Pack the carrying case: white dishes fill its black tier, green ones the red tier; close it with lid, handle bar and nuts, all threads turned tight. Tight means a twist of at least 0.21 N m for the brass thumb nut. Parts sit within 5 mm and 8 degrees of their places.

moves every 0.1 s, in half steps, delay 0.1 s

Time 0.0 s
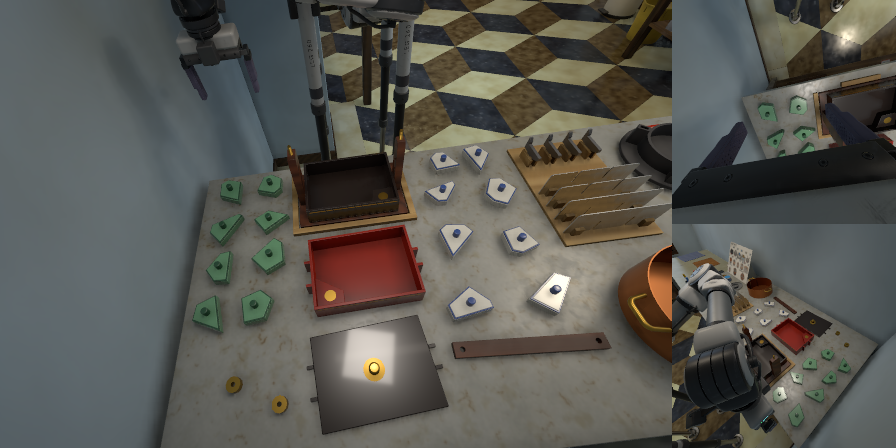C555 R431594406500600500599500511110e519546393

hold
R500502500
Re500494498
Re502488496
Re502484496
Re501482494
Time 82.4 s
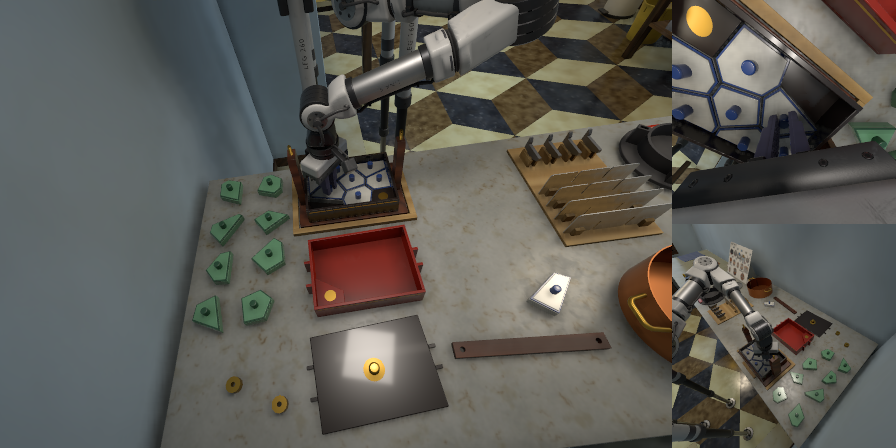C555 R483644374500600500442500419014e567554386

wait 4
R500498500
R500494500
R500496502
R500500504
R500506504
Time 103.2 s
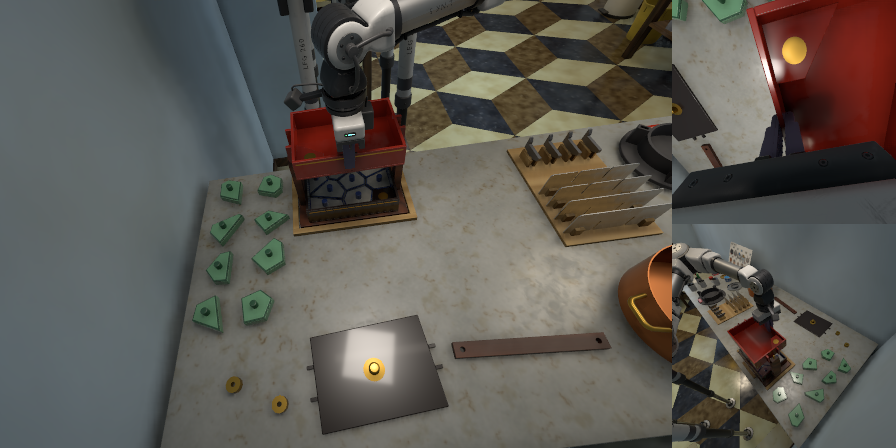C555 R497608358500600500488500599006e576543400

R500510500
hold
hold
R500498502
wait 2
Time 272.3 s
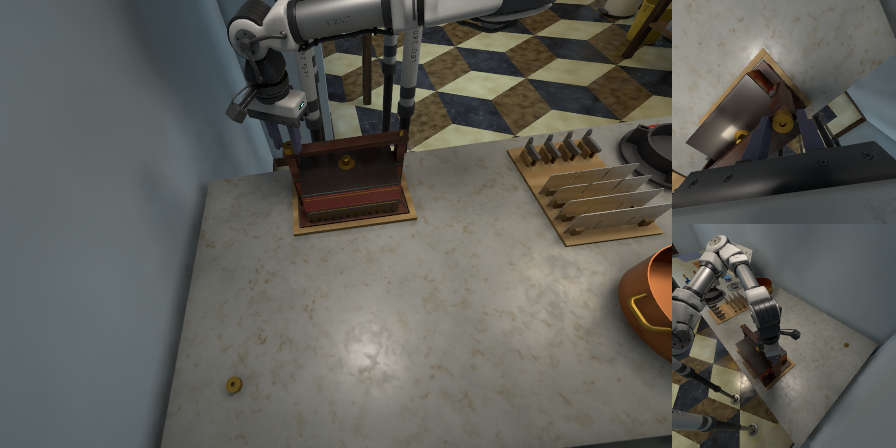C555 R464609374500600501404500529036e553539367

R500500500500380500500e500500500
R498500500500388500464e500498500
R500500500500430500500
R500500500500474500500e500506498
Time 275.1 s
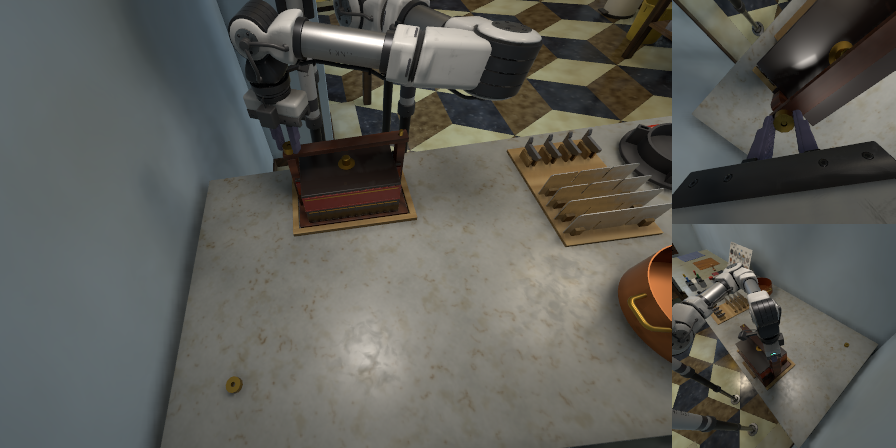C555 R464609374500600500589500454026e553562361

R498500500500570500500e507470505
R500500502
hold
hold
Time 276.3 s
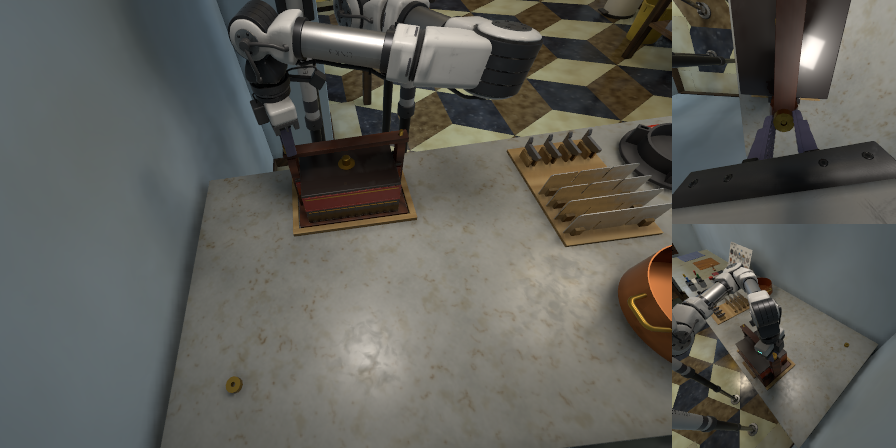C555 R464609374500600500538500407026e553562361

R500500500500544500500
hold
hold
hold
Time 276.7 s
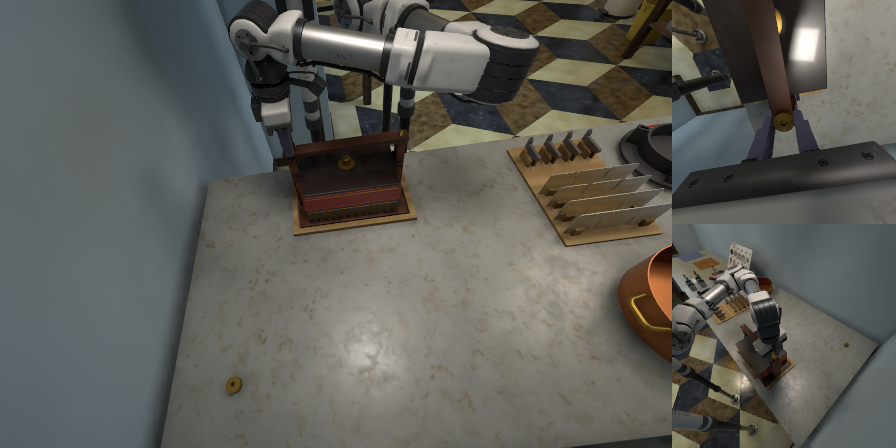C555 R464609374500600500515500401027e553564361

R500500500498504500513
hold
R500500500500502500500
hold
hold
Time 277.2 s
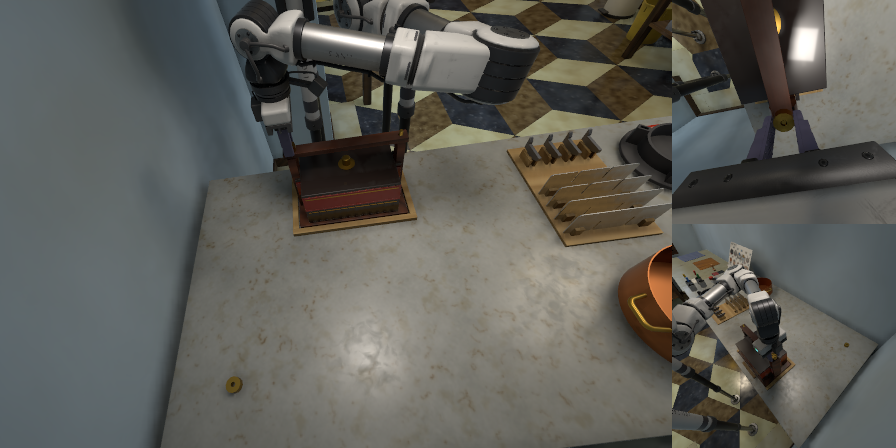C555 R464609374500600500514500401032e553564361

hold
hold
hold
R500478500
R500458500
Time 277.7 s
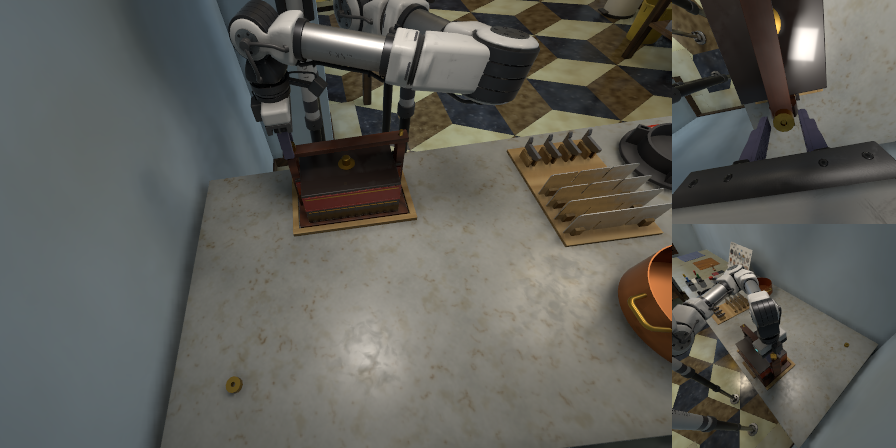C555 R464609374500600500514500401040e553564361

R500458500
R500472500
R500486500
hold
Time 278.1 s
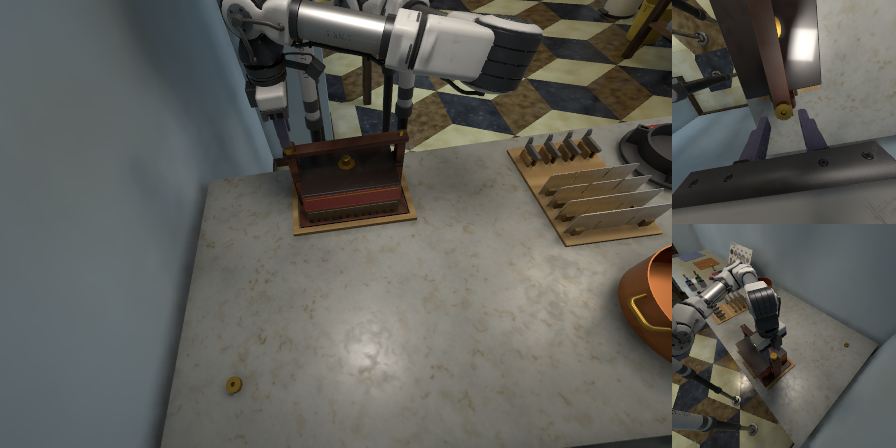C555 R464602374500600500514500401040e552560361

hold
hold
B500498499
B499491495
B498482490
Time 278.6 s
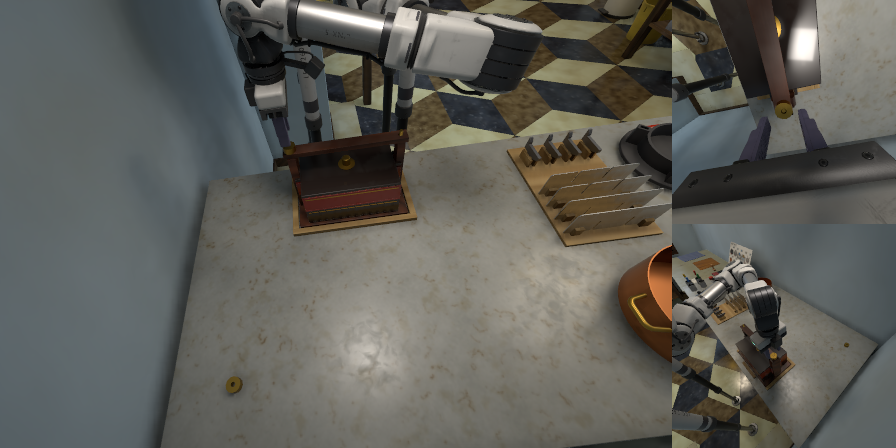C555 R463601374500600500514500401040e551560361

B498473485
B497467482
B497464481
B497465482
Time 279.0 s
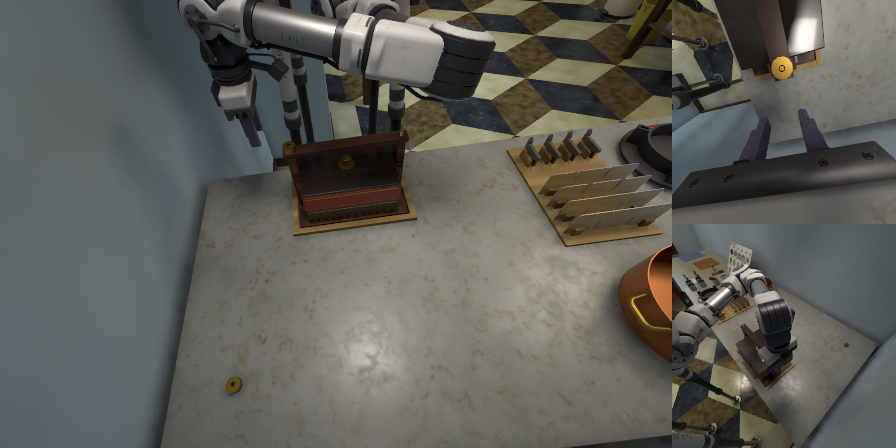C555 R446601376500600500509500400040e536560359

B497469484
B498476487
B499485491
hold
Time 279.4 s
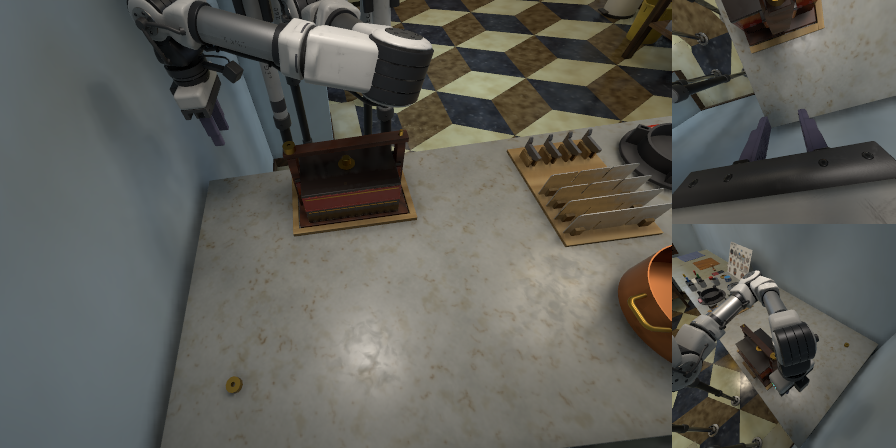C555 R428601379500600500505500400040e515560357

hold
R503500495 B500500500
R503500475
R503500448500498500500
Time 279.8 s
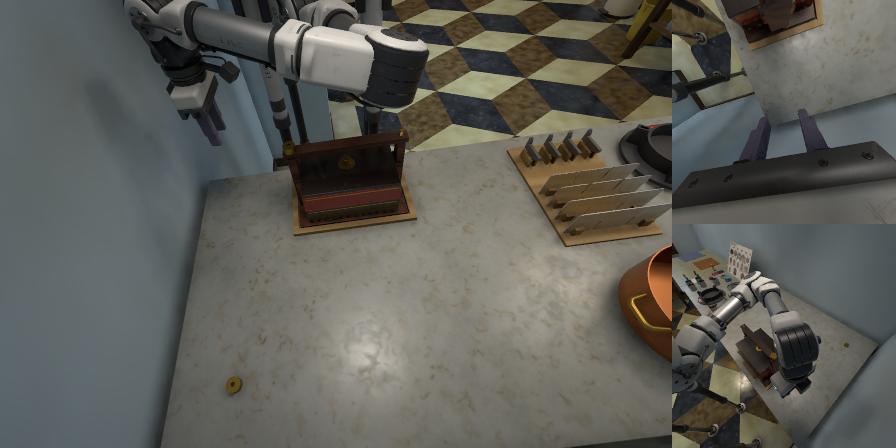C555 R427601378500600500504500400040e513560357

R509500420500488500500
R515500399500472498500
R514500384500448498500
R513500381502428498500e508478507
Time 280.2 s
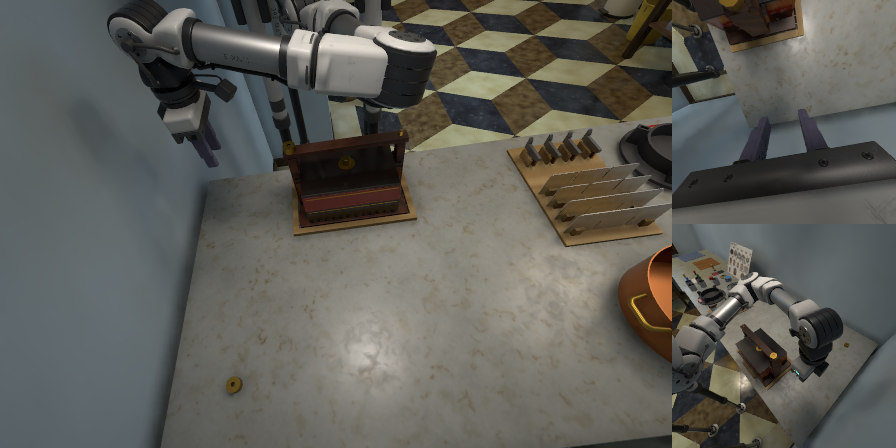C555 R429601363500600500514500401040e517561359

R513498381502414498500e502450508
R514498384501406496503e493450504
R513498391502404498500e481470496
R510500397502404498504
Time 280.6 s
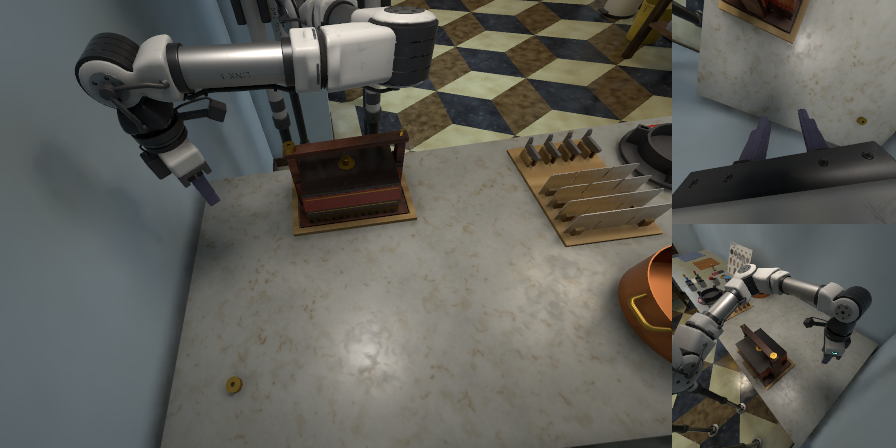C555 R432601335502600503573501432040e517554360

R509500402502402500500
R508498404502402500500
R508498406504402499500
R507500408504404499500
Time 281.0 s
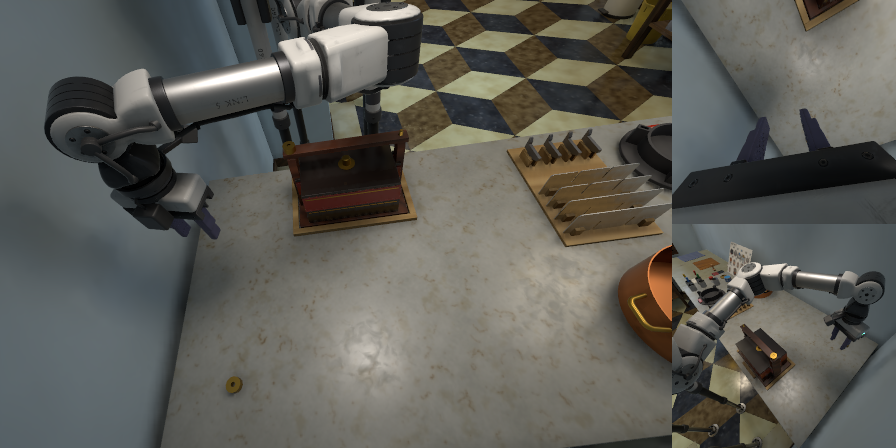C555 R434601317500600506599500487044e512552358

R506500407502404502500
R506500405502402502504
R506504405503402503500
R505512403501404504500
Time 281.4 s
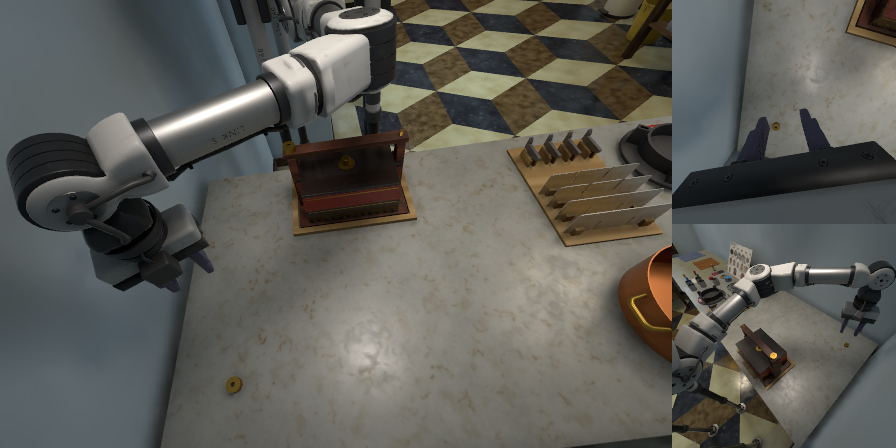C555 R436601295494600508579499562044e503551355

R507526402501404504500
R505542403501404504500
R505568413501404504500
R505592427500408502500
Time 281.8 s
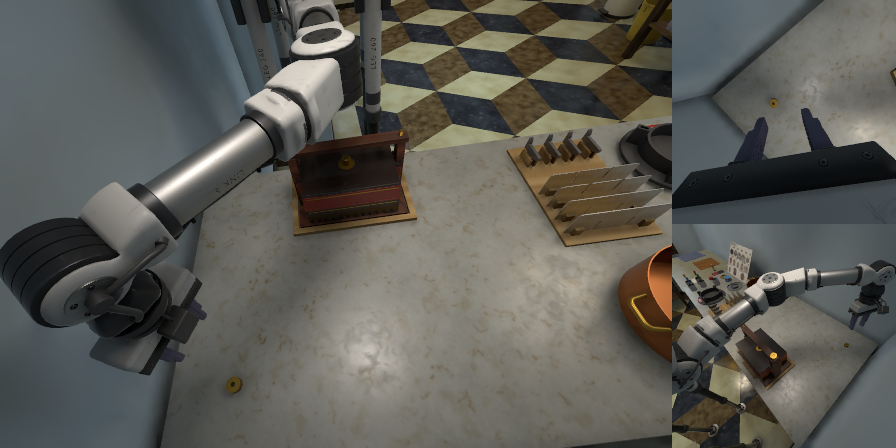C555 R438608274488599503520499598048e491555351

R503606448498418502500
R499608469497434503500
R499596486498458502500
R497580495498482500500
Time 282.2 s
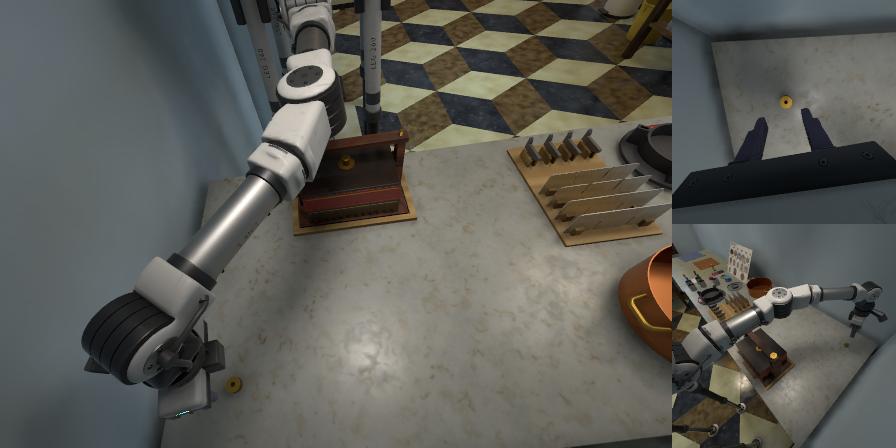C555 R439630265487599496467499594048e485566349

R498562498
R498548500
R498526500
hold
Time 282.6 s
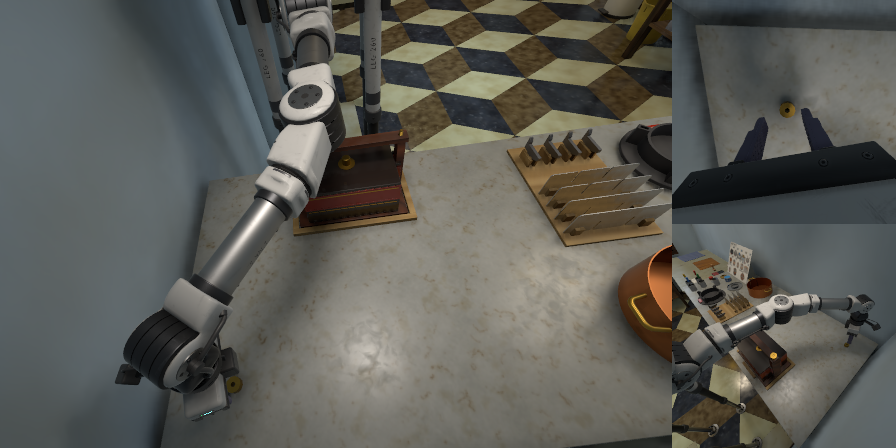C555 R439642265487599495463500593048e484573349

hold
hold
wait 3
R500522502
R501544504
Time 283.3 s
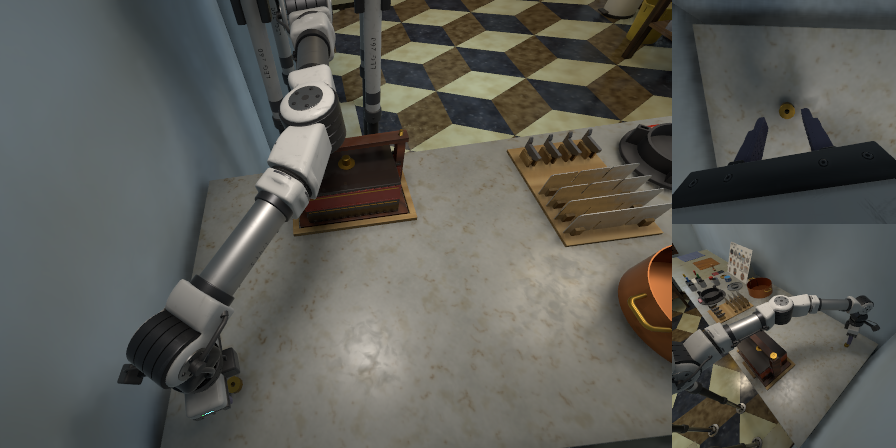C555 R439643265487599495463500593048e484574350

R501550504
R500542502
R498532500
R498526502
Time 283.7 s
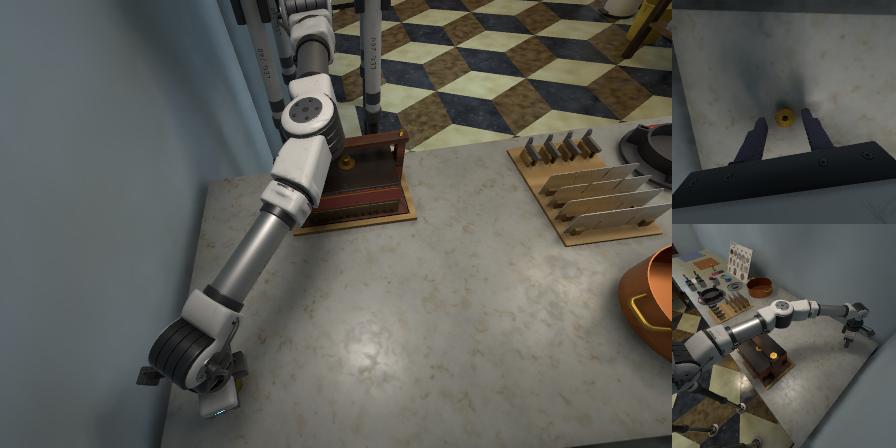C555 R439652265487599495463500593048e483578350

R498516502
hold
hold
R500498500500500502460
R500500498500500502460
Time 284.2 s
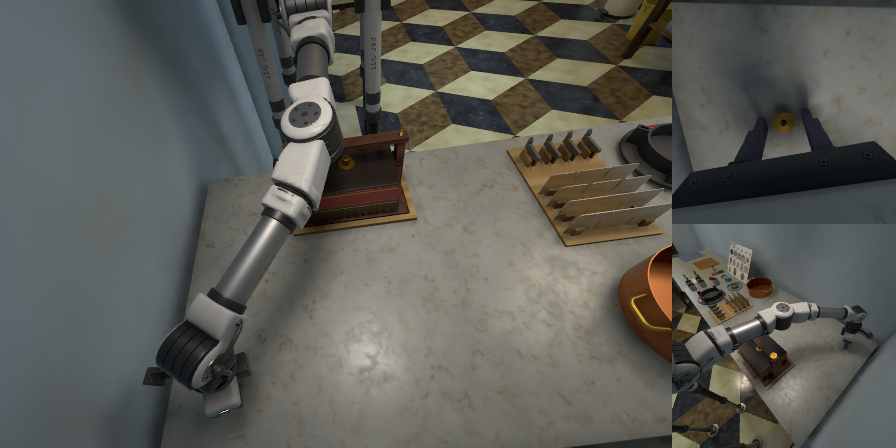C555 R439655266487599495463500593048e483580350

R500500500500500500460
hold
hold
R500500500500500500463
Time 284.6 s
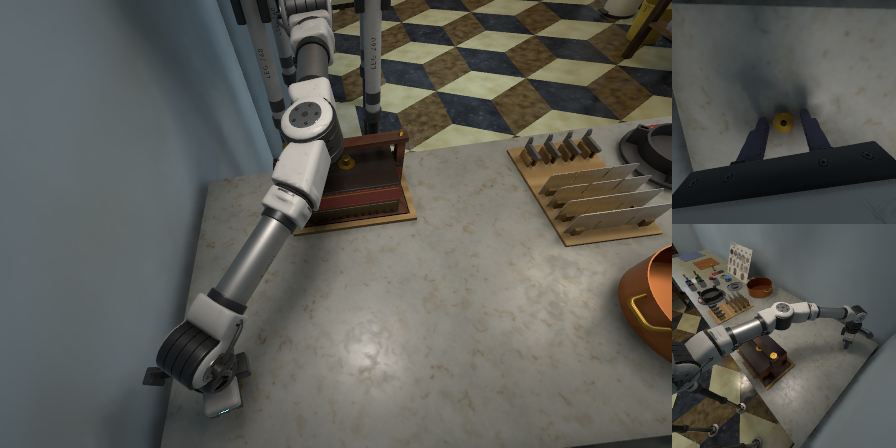C555 R439655266487599495463500593037e483580350

hold
hold
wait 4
R500474498
R500444500500498500500
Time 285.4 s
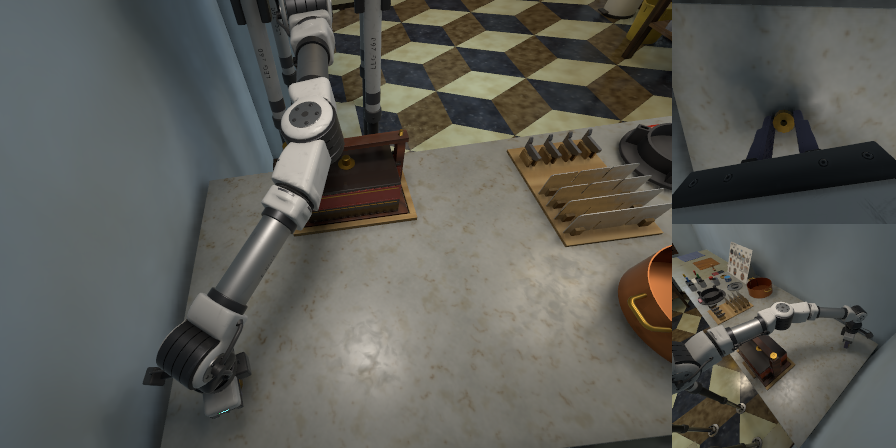C555 R439655266487599495463500593027e483580350

R502412500500494500500
R504396501502486500500
R504382501502470500500
R506378507502454500500
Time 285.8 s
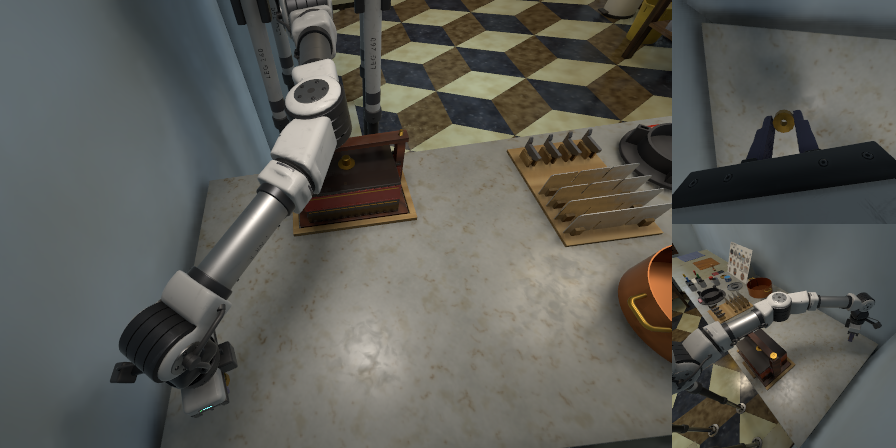C555 R439636266487599494456500590027e486571350

R517378521500442500500
R529386537500434500500
R548406559502426500500
R560428579502420502500
